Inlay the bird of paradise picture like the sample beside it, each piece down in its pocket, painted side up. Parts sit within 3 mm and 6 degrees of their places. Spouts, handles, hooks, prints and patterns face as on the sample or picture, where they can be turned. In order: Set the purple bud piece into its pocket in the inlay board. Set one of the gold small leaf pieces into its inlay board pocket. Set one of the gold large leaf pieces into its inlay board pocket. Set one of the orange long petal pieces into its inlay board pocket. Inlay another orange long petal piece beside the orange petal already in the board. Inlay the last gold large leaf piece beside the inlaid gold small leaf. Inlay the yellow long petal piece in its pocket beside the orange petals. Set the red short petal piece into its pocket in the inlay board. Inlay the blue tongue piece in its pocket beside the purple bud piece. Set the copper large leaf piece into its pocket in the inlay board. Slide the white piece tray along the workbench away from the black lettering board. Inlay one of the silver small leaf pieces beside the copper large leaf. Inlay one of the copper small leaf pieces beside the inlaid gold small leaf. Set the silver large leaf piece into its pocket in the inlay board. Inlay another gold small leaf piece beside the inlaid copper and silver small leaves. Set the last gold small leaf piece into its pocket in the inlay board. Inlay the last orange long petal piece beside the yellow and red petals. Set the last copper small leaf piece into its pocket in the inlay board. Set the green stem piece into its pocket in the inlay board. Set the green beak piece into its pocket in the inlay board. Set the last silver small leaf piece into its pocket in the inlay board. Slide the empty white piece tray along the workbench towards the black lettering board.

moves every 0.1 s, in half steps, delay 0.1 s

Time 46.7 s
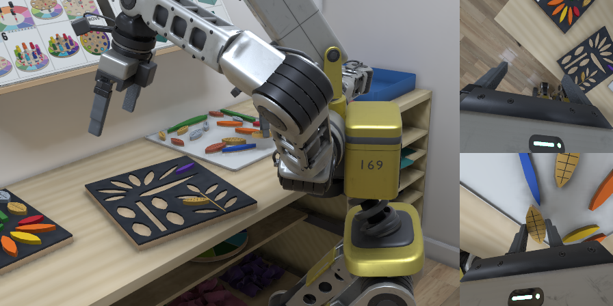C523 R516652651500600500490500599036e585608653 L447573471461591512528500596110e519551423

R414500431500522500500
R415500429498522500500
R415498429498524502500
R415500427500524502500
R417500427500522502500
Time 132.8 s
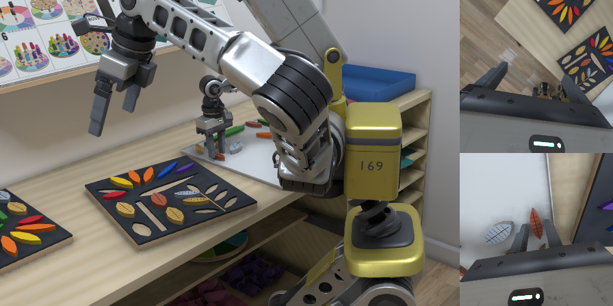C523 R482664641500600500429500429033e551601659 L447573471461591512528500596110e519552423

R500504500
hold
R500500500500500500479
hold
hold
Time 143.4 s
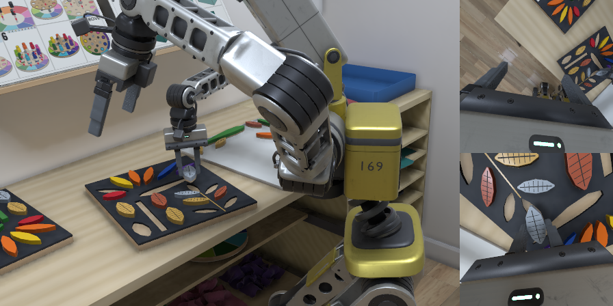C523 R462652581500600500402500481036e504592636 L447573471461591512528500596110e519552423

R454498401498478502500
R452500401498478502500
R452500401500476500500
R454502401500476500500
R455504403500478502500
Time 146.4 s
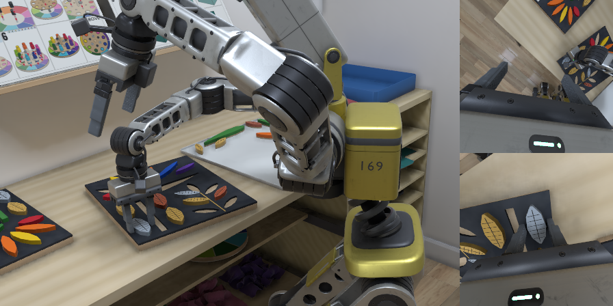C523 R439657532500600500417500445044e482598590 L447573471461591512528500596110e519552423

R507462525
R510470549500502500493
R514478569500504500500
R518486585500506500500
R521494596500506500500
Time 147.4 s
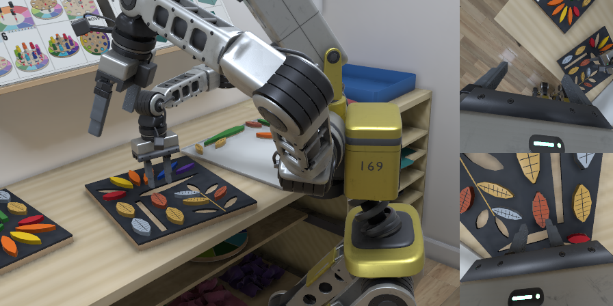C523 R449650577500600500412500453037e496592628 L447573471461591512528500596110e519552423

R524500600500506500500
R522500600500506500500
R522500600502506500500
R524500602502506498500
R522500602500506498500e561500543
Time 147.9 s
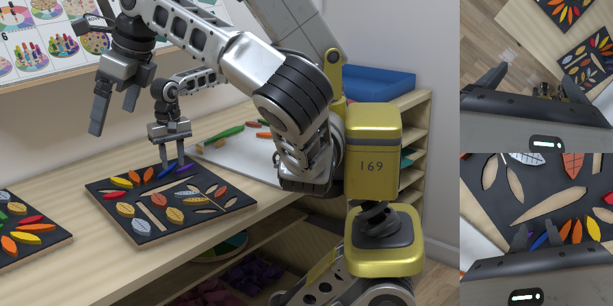C523 R455650602500600500410500457037e513594645 L447573471461591512528500596110e519552423

R522500600500506500500
R522500600500506500500
R522500600502506500500
R522500600502506500500
R524502600500506500500
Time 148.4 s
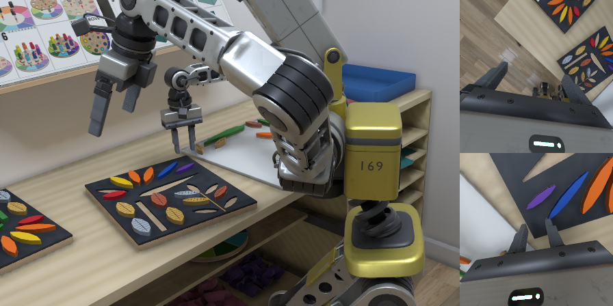C523 R461650629500600500407500462037e529596654 L447573471461591512528500596110e519552423

R524506602500506500500
R521514596502506500500
R518520588502506500500
R516526573e521504506
R512532551500502500500
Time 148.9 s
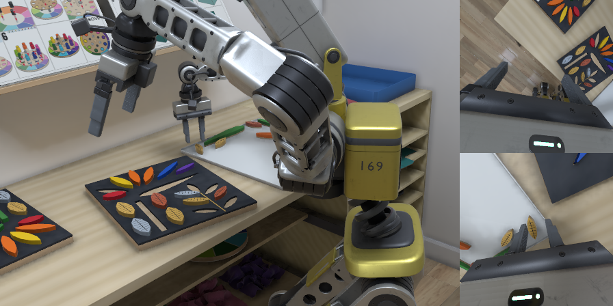C523 R467656655500600500406500467037e538598657 L447573471461591512528500596110e519552423

R505526530
hold
R500502502
hold
hold
R500514500
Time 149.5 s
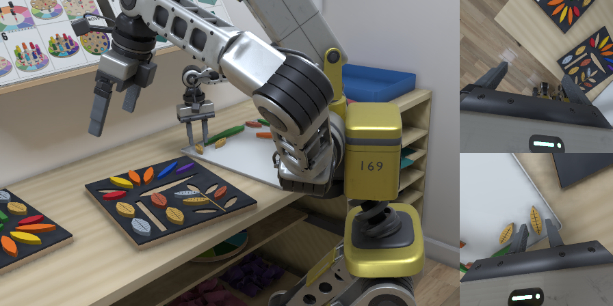C523 R467658658500600500406500467037e539599657 L447573471461591512528500596110e519552423

R500526500
R500528500
R500520500
hold
hold
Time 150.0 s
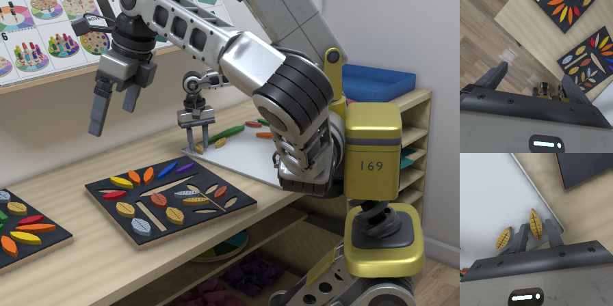C523 R467664658500600500406500467037e539601657 L447573471461591512528500596110e519552423

R500500500500500500476
hold
hold
hold
R500496500
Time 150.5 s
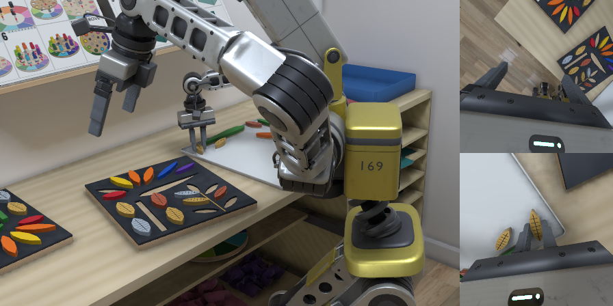C523 R467664658500600500406500467021e539601657 L447573471461591512528500596110e519552423

R500480500
R500462496500502500500
R502458484500506500500
R506462465500510500500
R509470443500516500500
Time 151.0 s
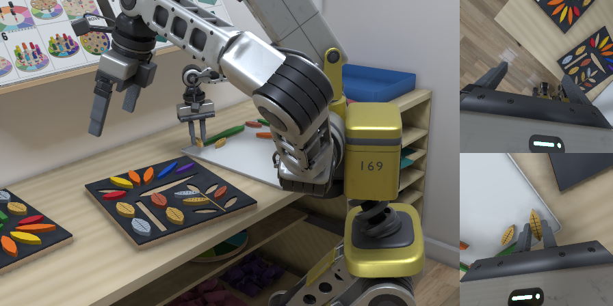C523 R468654652500600500404500473021e540599657 L447573471461591512528500596110e519552423

R512478426500520500500
R514490414500524500500
R515496406500526500500e492488497
R515500402498526498500e483492496
R515500402498528498500e477496495
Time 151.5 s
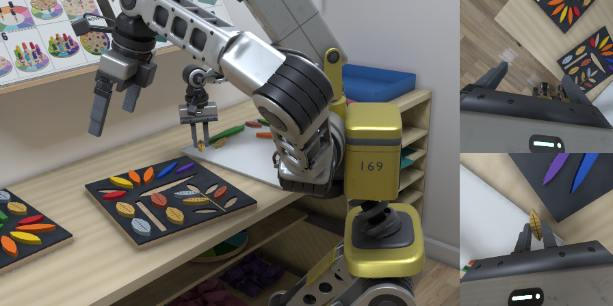C523 R472652630500600501400500493021e539597657 L447573471461591512528500596110e519552423

R515502404498528500500e471494491
R515500406500526500500
R513500404500526500500
R513500404498528500500
R515502404498528500500
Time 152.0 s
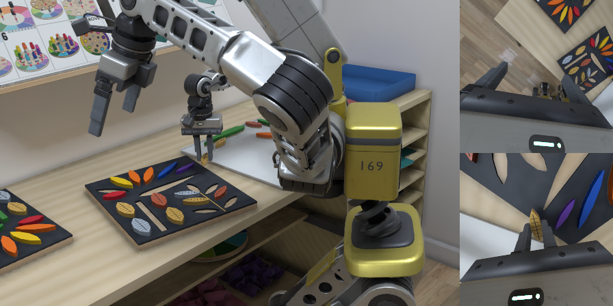C523 R476652602500600500402500521021e528595653 L447573471461591512528500596110e519552423

R515504406500528500500
R514508412500526500500e442488468
R511510422498522500500e448488468
R509512441498516500500
R508514461498512500500
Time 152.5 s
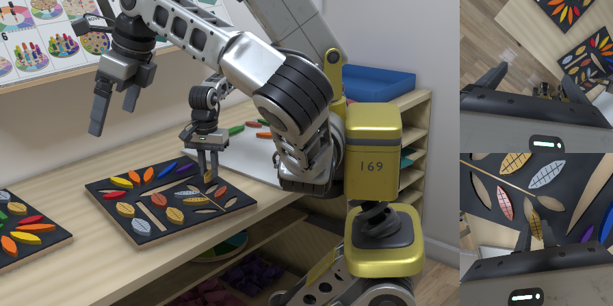C523 R479654582500600500408500539021e514593645 L447572471461591512528500596110e519552423

R504510481
R499504494500502500500
hold
hold
R500508500
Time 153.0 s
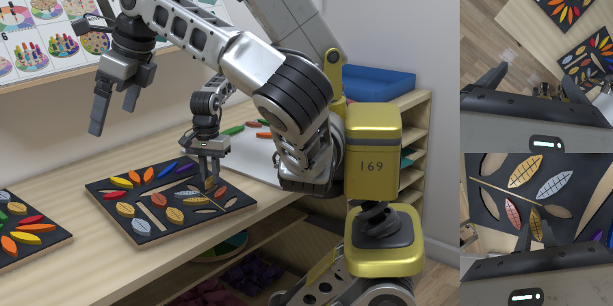C523 R480656579500600500409500541021e512593644 L447573471461591512528500596110e519552423

R500516500
R500518500
R500514500
R498512500
R498510500
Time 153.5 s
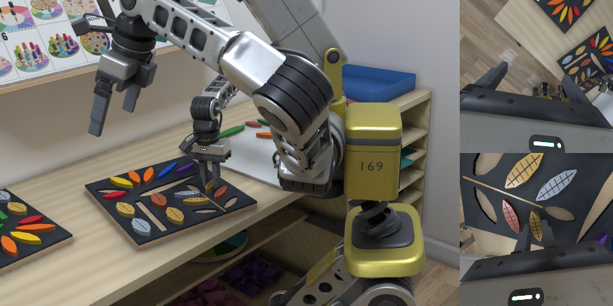C523 R479660579500600500409500541021e511595644 L447573471461591512528500596110e519552423

R500506500
hold
hold
R500500500
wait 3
R500500500500500500510
R500500500500500500508
hold
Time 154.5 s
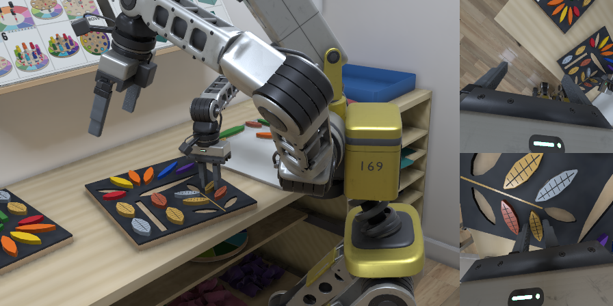C523 R479660579500600500409500541029e511596644 L447573471461591512528500596110e519552423

hold
R500494500
R500478500
R501466508
R501464524
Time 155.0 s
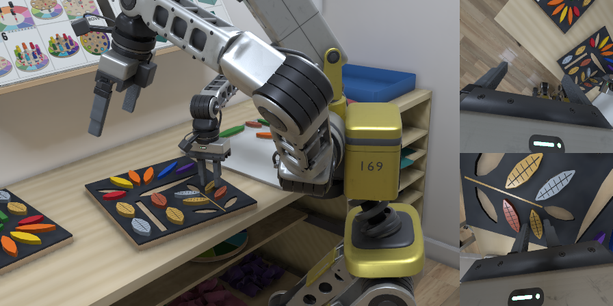C523 R479655581500600500409500541029e512594644 L447573471461591512528500596110e519552423

R503470546500500500507
R504476572500502500500
R507484592
R506492602500502500500
R506498608502504500500
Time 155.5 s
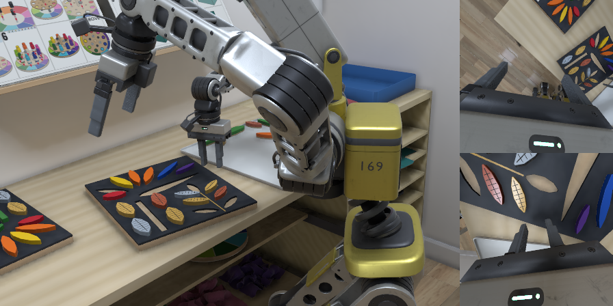C523 R481650600500600500409500542036e529595654 L447573471461591512528500596110e519552423

R507500610
R507500610500502500500e575506518
R506500608500502500500
R506500608500504500500
R507500610
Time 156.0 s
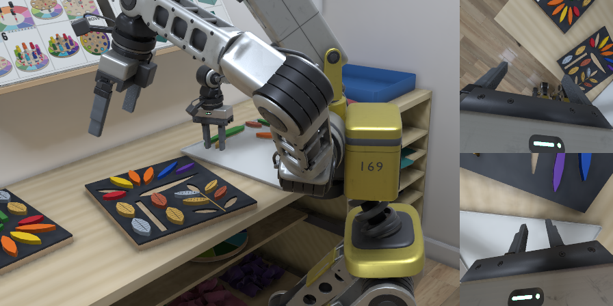C523 R482650630500600499411500545036e549598659 L447573471461591512528500596110e519552423

R507502610502502500492
R506506608502504500500
R506512604
R505518598
R504524584502502500500
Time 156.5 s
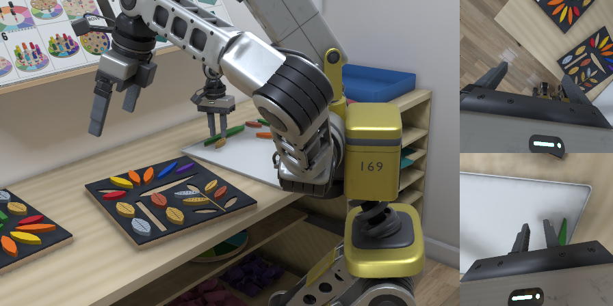C523 R484653659500600499412500547028e556600659 L447573471461591512528500596110e519552423

R505530560
R502528536
R500516516
R498504504
hold
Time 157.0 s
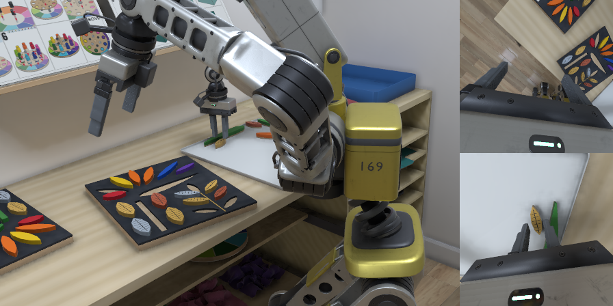C523 R484658668500600500412500548028e556601659 L447573471461591512528500596110e519552423

hold
R500514500
R500526500
R500526500
R500518498
R500510498
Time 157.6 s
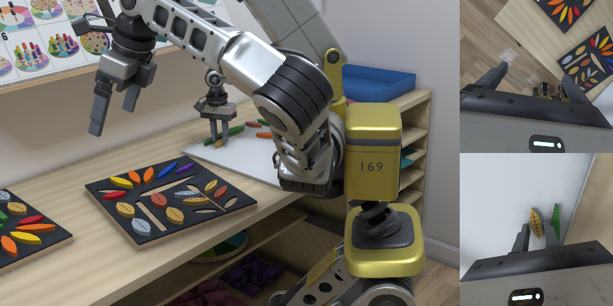C523 R484663668500600500412500548028e556602659 L447573471461591512528500596110e519552423

R500504500
hold
R500500500500500500484
hold
hold
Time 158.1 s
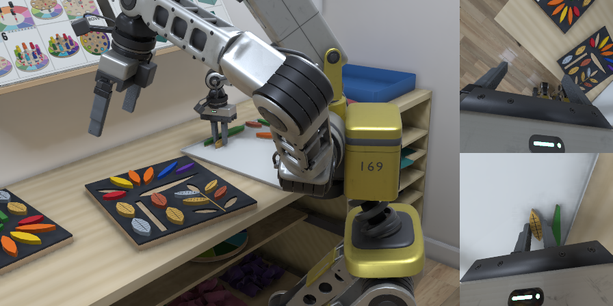C523 R484664668500600500412500548021e556602659 L447573471461591512528500596110e519552423

hold
R500496500
R500480500
R498462496
R494458483
R488462467
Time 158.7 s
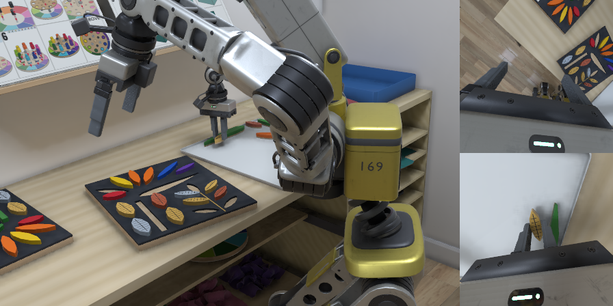C523 R484657667500600500412500548021e556601659 L447573471461591512528500596110e519552423

R480472446e486486498
R475480426500498500500
R474488410
R475496404498498500500
R479500402
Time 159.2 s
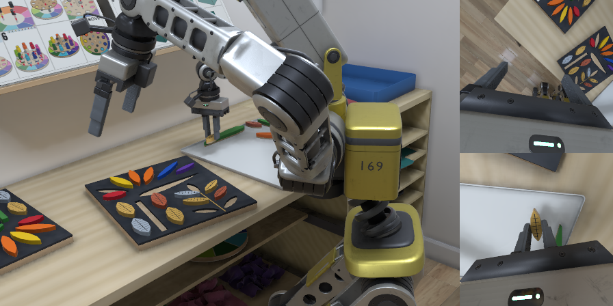C523 R478652646500600501412500547021e549599659 L447573471461591512528500596110e519552423

R485500401498498500500
R489500401e459488493
R493500400500498500500e452486489
R496500400500498500500e450490488
R501500401e450492486
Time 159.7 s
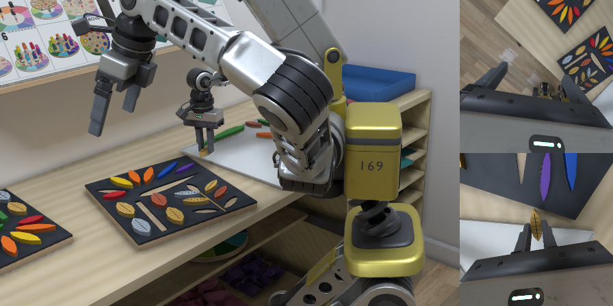C523 R475652616500600501411500545021e537596656 L447573471461591512528500596110e519552423

R507500401498498500500e448490482
R511500400e445488478
R517500401500498500500
R521500403500496500500
R525500404
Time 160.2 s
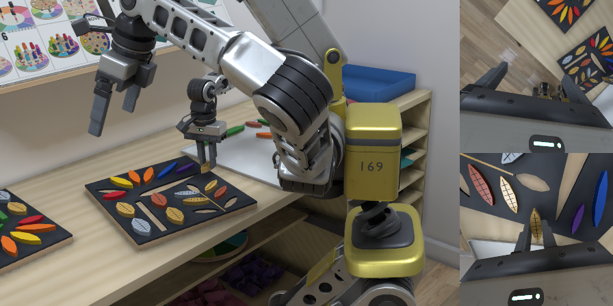C523 R479652592500600501410499543021e521593650 L447573471461591512528500596110e519552423

R527500404
R525502404498498500500
R525504406e433488443
R533508416
R540510431500498500500
